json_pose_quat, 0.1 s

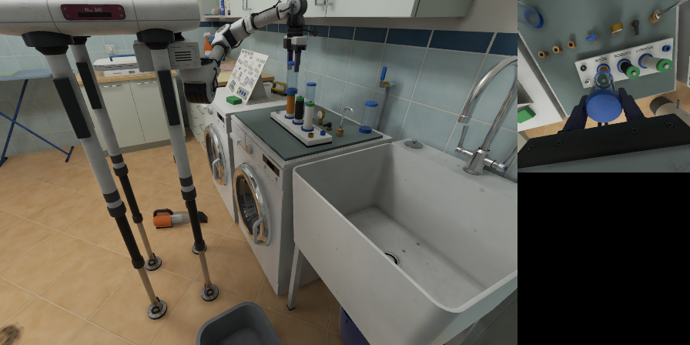R 649 -11 1116, -1 0 -100, -2 -100 0, 52. Base. Camera 78 -1023 1307, 31 78 -53, 93 -38 -1
{"arm": {"position": [0.649, -0.011, 1.116], "rotation": [0.002, 1.000, -0.010, -0.003], "gripper": 0.052}, "base": [0.000, 0.000, 0.000]}

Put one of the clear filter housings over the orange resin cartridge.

{"arm": {"position": [0.649, -0.011, 1.112], "gripper": 0.042}}
